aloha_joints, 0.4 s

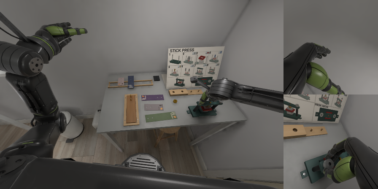R joints 100 64 -112 124 49 -84 105, 449 -311 124, 0 0 -100, 78 -63 0, 19, tips 14 28 124, 23 62 126, 6 63 125, -10 43 56, -22 42 51. L joints 39 35 8 137 25 -88 111, 492 300 457, 85 -53 -5, -53 -85 4, 96, tips 15 12 123, 21 -106 124, 4 -106 125, -13 -107 122, -28 -104 102. Torso joints 463. Base. Camera 98 8 577, 63 6 -77, 10 -100 0
[0.673, 0.617, 0.144, 2.389, 0.434, -1.536, 1.933, 1.00, 0.015, 0.012, 0.123, 0.021, -0.106, 0.124, 0.004, -0.106, 0.125, -0.013, -0.107, 0.122, -0.028, -0.104, 0.102, 1.739, 1.110, -1.957, 2.165, 0.858, -1.471, 1.840, 0.20, 0.014, 0.028, 0.124, 0.023, 0.062, 0.126, 0.006, 0.063, 0.125, -0.010, 0.043, 0.056, -0.022, 0.042, 0.051, 0.463, 0.000, 0.000, 0.000]

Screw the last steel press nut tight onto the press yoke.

[0.687, 0.620, 0.143, 2.389, 0.440, -1.545, 1.935, 1.00, 0.015, 0.012, 0.123, 0.021, -0.106, 0.124, 0.004, -0.106, 0.125, -0.013, -0.107, 0.122, -0.028, -0.104, 0.102, 1.700, 0.832, -1.900, 1.878, 1.243, -1.879, 2.576, 0.04, 0.017, 0.049, 0.117, 0.022, 0.051, 0.122, 0.006, 0.055, 0.121, -0.010, 0.043, 0.055, -0.022, 0.042, 0.051, 0.460, 0.000, 0.000, 0.000]
